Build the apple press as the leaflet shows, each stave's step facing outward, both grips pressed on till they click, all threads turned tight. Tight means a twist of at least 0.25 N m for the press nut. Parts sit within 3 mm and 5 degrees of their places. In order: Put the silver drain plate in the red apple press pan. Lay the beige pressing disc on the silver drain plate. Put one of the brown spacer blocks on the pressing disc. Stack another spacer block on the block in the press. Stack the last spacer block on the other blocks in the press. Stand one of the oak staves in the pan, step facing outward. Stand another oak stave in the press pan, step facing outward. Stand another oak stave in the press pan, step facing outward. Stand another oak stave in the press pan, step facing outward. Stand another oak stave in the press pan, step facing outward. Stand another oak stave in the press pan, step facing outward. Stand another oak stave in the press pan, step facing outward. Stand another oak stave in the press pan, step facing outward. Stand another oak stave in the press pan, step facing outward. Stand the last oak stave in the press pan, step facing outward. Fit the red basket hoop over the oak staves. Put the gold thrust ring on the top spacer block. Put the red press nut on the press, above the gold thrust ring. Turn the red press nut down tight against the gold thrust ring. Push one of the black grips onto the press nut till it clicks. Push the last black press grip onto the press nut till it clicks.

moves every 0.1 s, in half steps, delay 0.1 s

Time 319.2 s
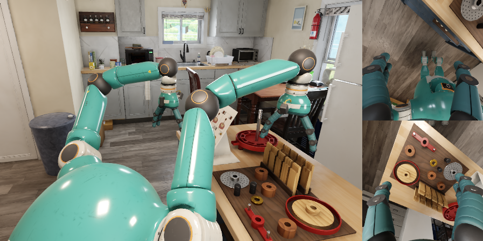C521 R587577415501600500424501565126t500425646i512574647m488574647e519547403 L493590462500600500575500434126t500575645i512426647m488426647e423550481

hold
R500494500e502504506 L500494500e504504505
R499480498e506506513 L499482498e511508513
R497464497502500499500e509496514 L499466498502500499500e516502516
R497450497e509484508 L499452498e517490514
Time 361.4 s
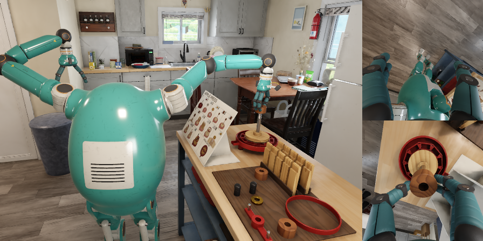C521 R608593541499600502427500431042t500471645i512530646m488530646e538542560 L356566563500600501576500565126t500575645i512426647m488426647e308537513

R503548497521500521500
R503548497524500524500
R503548497524500522500
R503550497523500518500
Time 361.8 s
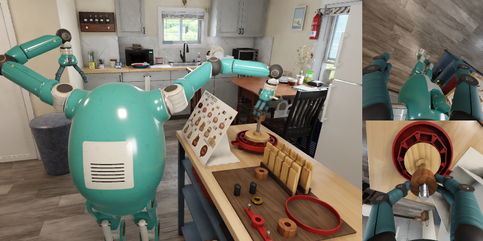C521 R609603541485598516427500432042t500471645i512529646m488530646e547542554 L356566563500600501576499565126t500575645i512426647m488426647e308537513

R501554497517500515500
R502554499509500510500
R500550500
R499538503502502499500
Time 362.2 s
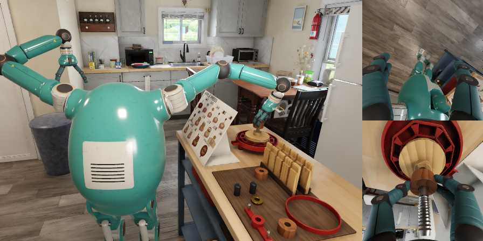C521 R609615541474593527427500431042t500471645i512529646m488530647e555546548 L356566563500600501576500565126t500575645i512426647m488426647e308537513

R499522503
R501508502
R501504502
hold
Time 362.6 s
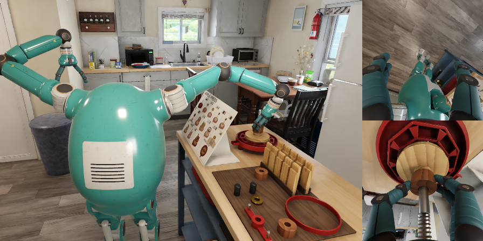C521 R609620541475593528427500432042t500471645i512529646m488530647e556548548 L356566563500600501576500565126t500575645i512426647m488426647e308537513

hold
Rt500515496i500489498m500486497
Rt500499500i500499500m500499500
Rt500499500i500501500m500501500
Rt500498500i500502500m500502500
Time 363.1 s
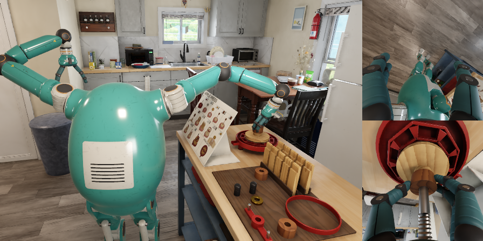C521 R609620541474593528427500432045t500469645i512530646m488531647e556548548 L356566563500600500576500565126t500575645i512426647m488426647e308537513

Rt500498500i500502500m500502500
hold
hold
hold
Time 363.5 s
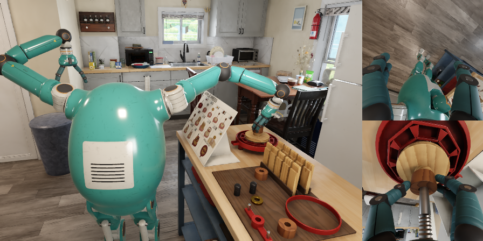C521 R609620541474592528427500432049t500467645i512532646m488534647e556548548 L356566563500600501576500565126t500575645i512426647m488426647e308537513

R500498500
hold
hold
hold
R500486500t500492500i500508500m500507499
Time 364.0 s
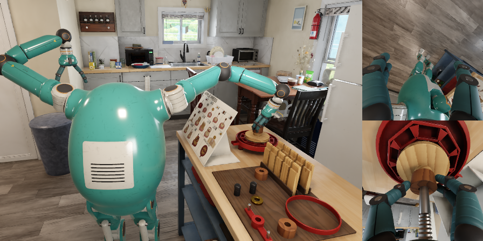C521 R609620541474592528427500432049t500467645i512532646m488534647e556548548 L356566563500600501576500565126t500575645i512426647m488426647e308537513

R499470496m500507500
R496468480498502501500t500493501i500507501m500506500
R494472462497506499500
R493478437497510497500t500498500i500502500m500502500
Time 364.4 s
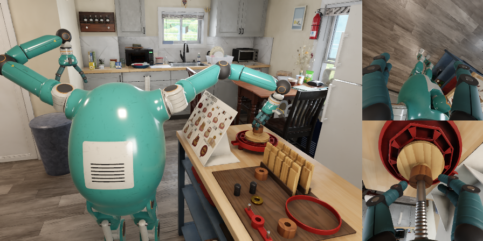C521 R608614538475593528426500433064t500459645i512540646m488540647e555545547 L356566563500600501576500565126t500575645i512426647m488426647e308537513

R489482418497512497500
R485486406494514495500t500499500i500501500
R484486398492514496500
R486488395492514496500
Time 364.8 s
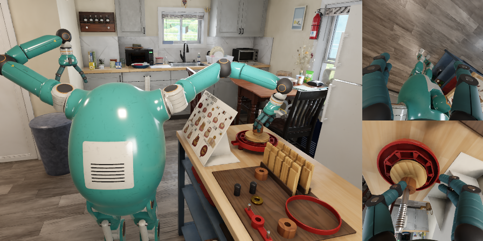C521 R606611520481594527420501440067t500458645i512541646m488541647e556543545 L356566563500600501576500565126t500575645i512426647m488426647e308537513

R486488397492516496500
R486488397492516496500e527508466
R486488397493514498500
R486488397493514498500
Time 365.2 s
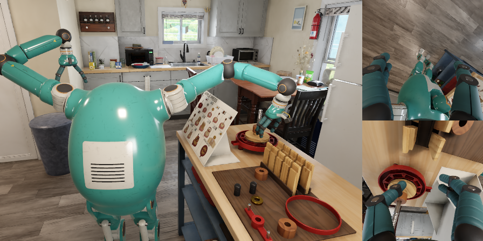C521 R603608497487596524413500450067t500457646i512541647m488541647e561543539 L356566563500600501576499565126t500575645i512426647m488426647e308537513

R486490397492516496500
R486492395492516496500
R484498396492516496500
R486504397491516497500
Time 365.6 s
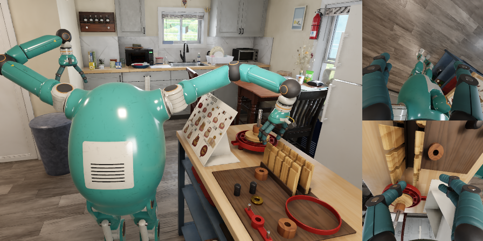C521 R600606474492598520408500461067t500457646i512541647m488541647e567543528 L356566563500600500576500565126t500575645i512426647m488426647e308536513

R486510397491516499500
R487518399493514498500
R487524399493516498500
R486528402491516497500
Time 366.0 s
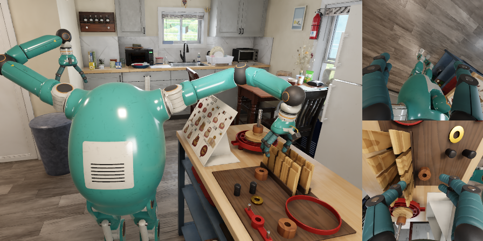C521 R597609451496599516404500472067t500457646i512541647m488541647e572545513 L356566563500600501576500565126t500575645i512426647m488426647e308536513

R486528402491516497500
R487528401491514499500
R487528399491516499500
R486528402491516499500
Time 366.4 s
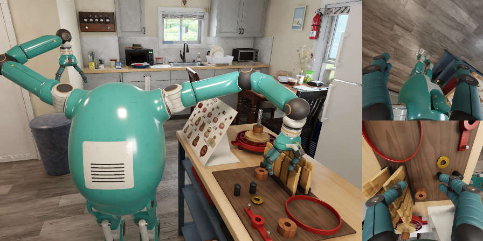C521 R594615429498599510401500483067t500457646i512541647m488541647e575547496 L356566563500600501576500565126t500575645i512426647m488426647e308536513

R486530402491516499500
R487530401491514499500
R488530403491514499500
R487530414493514498500
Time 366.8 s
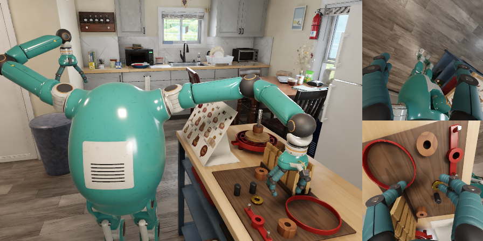C521 R592622407500600504400500495067t500457646i512541647m488541647e573550478 L356566563500600500576500565126t500575645i512426647m488426647e308536513

R490530428494512500500
R494528449494508500500
R497526470496506499500
R498516486
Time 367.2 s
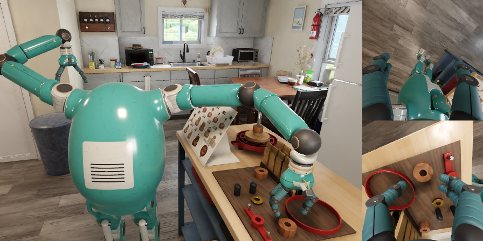C521 R590628393500600500400500503067t500457646i512541647m488541647e570555464 L356566563500600501576500565126t500575645i512426647m488426647e308536513

hold
hold
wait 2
R500514500
R500530500
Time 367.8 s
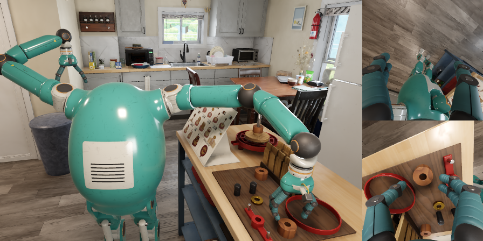C521 R590629392500600500400500504067t500457646i512541647m488541647e569556462 L356566563500600501576500565126t500575645i512426647m488426647e308536513

R501542502
R501548502t500504500i500496500m500496500
R500540500t500505500i500495500m500495500
R500526500t500505500i500495500m500495500
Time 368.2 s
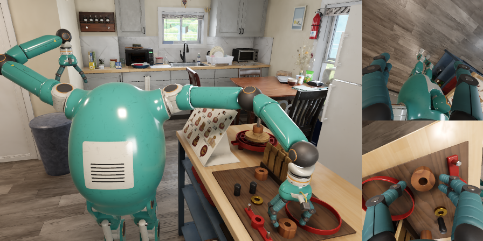C521 R590638393500600500400500504066t500458646i512541647m488541647e569559461 L356566563500600501576500565126t500575645i512426647m488426647e308536513

R500512500t500505500i500495500m500495500
Rt500505500i500495500m500495500
Rt500505500i500495500m500495500
Rt500505500i500495500m500495500
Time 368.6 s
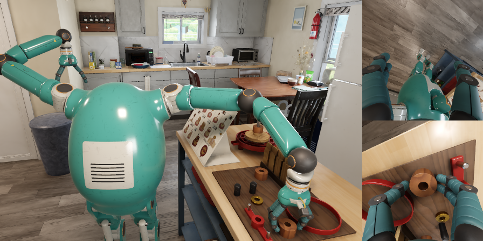C521 R590641393500600500400500503054t500464646i512535647m488535647e569560460 L356566563500600501576500565126t500575645i512426647m488426647e308536513

Rt500505500i500495500m500495500
Rt500502500i500495500m500495500
Rt500506498i500496499m500496499
Rt500518495i500487497m500487497
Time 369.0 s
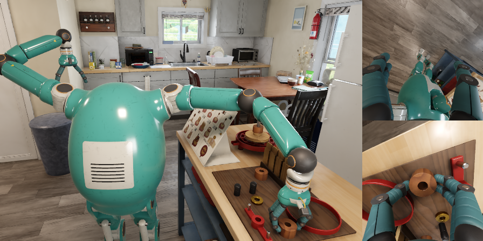C521 R590641393500600500400500503046t500468646i512531647m488530647e569560460 L356566563500600501576500565126t500575645i512426647m488426647e308536513

R500498500t500529490i500479494m500479494
R501484502t500531488i500477493m500477493
R502470506t500531488i500475492m500476492
R502464520t500530488
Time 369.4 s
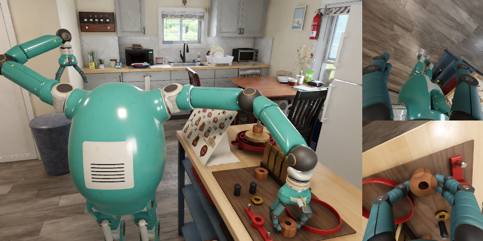C521 R590639393500600500400500503042t500471645i512530647m488530647e569560461 L356566563500600501576500565126t500575645i512426647m488426647e308536513

R504462539
R509460562
R511456580
R513454593
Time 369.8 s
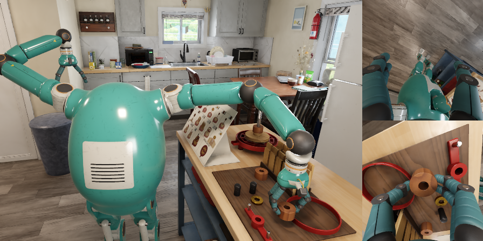C521 R591630403500600500400501503042t500471645i512530647m488529646e572554471 L356566563500600501576500565126t500575645i512426647m488426647e308536513

R511454595
R512454597
R512456597
R513456594
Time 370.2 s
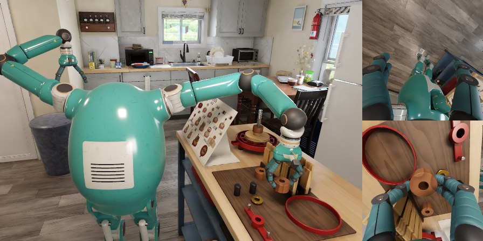C521 R594620424501600499400501504042t500471645i512530647m488529646e575547492 L356566563500600501576500565126t500575645i512426647m488426647e308536513

R513456594
R512456597
R512456597e478496589
R512456597
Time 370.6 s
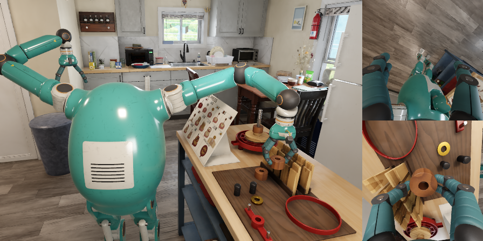C521 R596611445501600499400501503042t500471645i512530647m488529646e572544513 L356566563500600501576500565126t500575645i512426647m488426647e308536513

R514458596
R514460596
R513464599
R513466601
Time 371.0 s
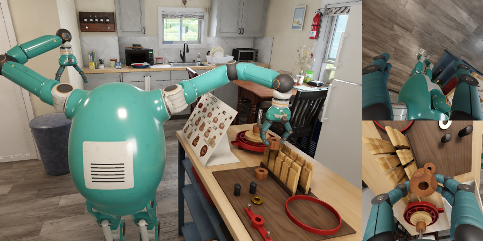C521 R599601467500600499400500504042t500471645i512530647m488529646e565543531 L356566563500600501576500565126t500575645i512426647m488426647e308537513

R513468601
R513472601
R514472603e458506553
R514472603e459508549
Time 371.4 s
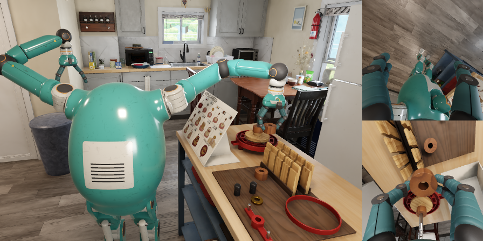C521 R602595489500600500400500504042t500471645i512530647m488529646e556543545 L356566563500600501576500565126t500575645i512426647m488426647e308537513

R514474603
R512474603
R512474603e458476526
R513474601e460472519
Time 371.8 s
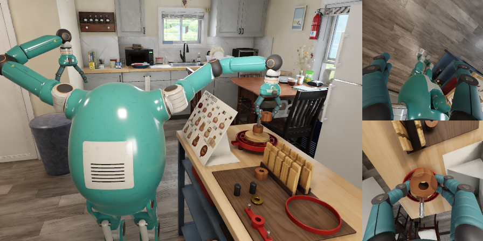C521 R605589512500600499400500504042t500471645i512530647m488529646e547544555 L356566563500600501576500565126t500575645i512426647m488426647e308537513

R513474599
R514480596e476482510
R511488589e479480507
R508496565e487488504
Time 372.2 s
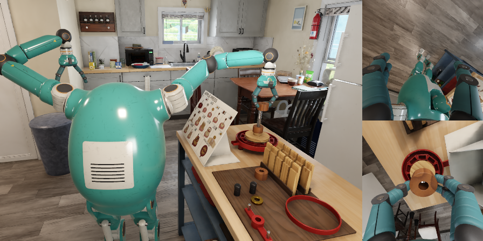C521 R607584533500600500400500504042t500471645i512530647m488529646e539540559 L356566563500600500576500565126t500575645i512426647m488426647e308537513

R504506541
R504508518
R502504506
R500500500
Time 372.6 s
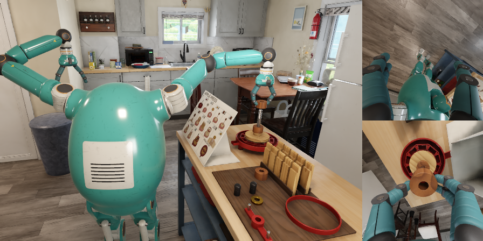C521 R608585541500600500400500504042t500471645i512530647m488529646e537539560 L356566563500600501576500565126t500575645i512426647m488426647e308537513

hold
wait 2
R500506500
R501512502501500502500
R501516502
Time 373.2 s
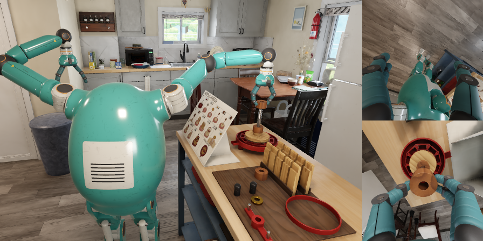C521 R608585541500600500400500504042t500471645i512530647m488529646e537539560 L356566563500600501576500565126t500575645i512426647m488426647e308537513

R500516500
R500520500
R500524500
R500538500
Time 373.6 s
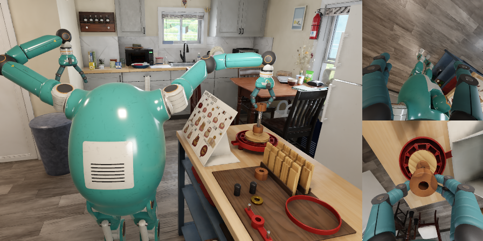C521 R608589541500600500400500504042t500471645i512530647m488529646e537541560 L356566563500600501576500565126t500575645i512426647m488426647e308537513

R500554500
R501564502
R500566500
R500558500
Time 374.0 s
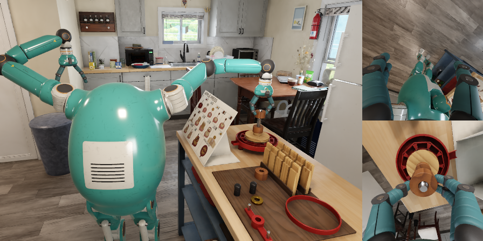C521 R608600542499600500400499503042t500471645i512530647m488529646e537546562 L356566563500600501576500565126t500575645i512426647m488426647e308537513

R500548500
R500532500
R500518500
R500508500
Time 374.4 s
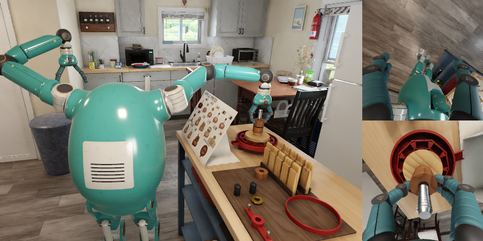C521 R608611541499600500400499504042t500471645i512530647m488529646e538550564 L356566563500600501576500565126t500575645i512426647m488426647e308537513

hold
hold
Rt500515496i500486497m500488497
Rt500501500i500499500m500499500
Rt500499500i500501500m500501500
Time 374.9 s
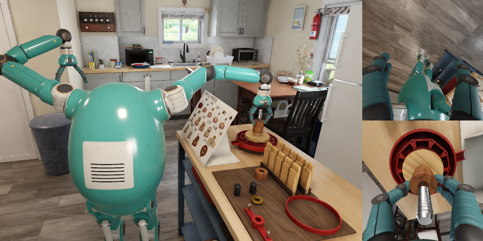C521 R608612542499600500400499504043t500470645i512530647m488530646e538551564 L356566563500600501576500565126t500575645i512426647m488426647e308537513

Rt500498500i500503500m500503500
hold
Rt500499500
hold
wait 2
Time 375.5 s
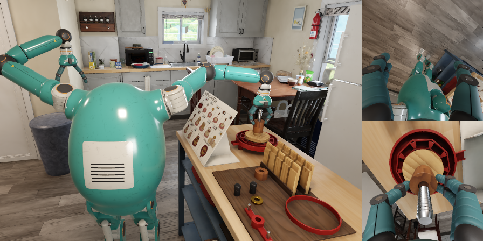C521 R608612541500600500400500504049t500467645i512534647m488533647e538551564 L356566563500600501576500565126t500575645i512426647m488426647e308537513

hold
R500484500t500492500i500507500m500508500
R499470496t500491500
R491470480500506500500i500506500
R485476461500516500500t500497500
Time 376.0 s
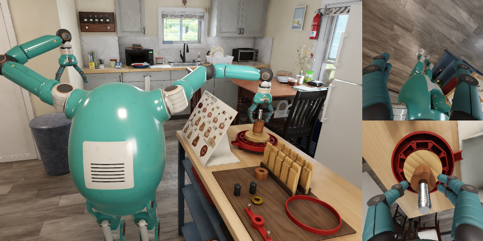C521 R608608541500600500400500504062t500460645i512539647m488539647e538549563 L356566563500600501576500565126t500575645i512426647m488426647e308537513

R477484436500524500500t500498500i500502500m500502500
R470492417500530500500
R466496406500536500500
R464498400500538500500
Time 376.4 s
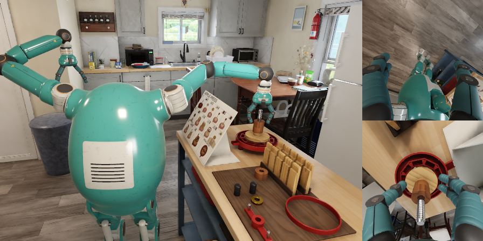C521 R603605526500600501403500524066t500458645i512541647m488541647e538547562 L356566563500600501576500565126t500575645i512426647m488426647e308537513

R464500400498536501500
R465502402498536501500
R467508401498538501500
R472516400500540500500
